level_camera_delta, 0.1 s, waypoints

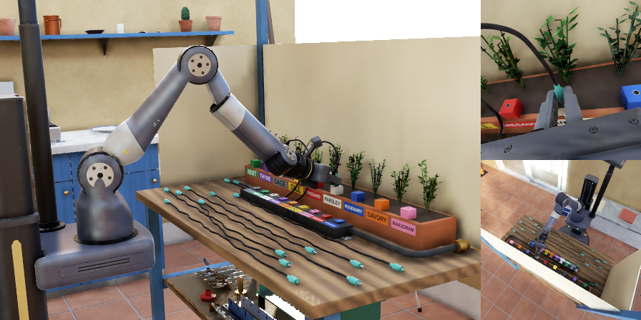R 261 392 1710, 73 40 55, 60 -1 -80, 12. Base. Camera 505, -1 19 98, 100 4 0

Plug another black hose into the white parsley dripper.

R500500500499500500488 B500500500
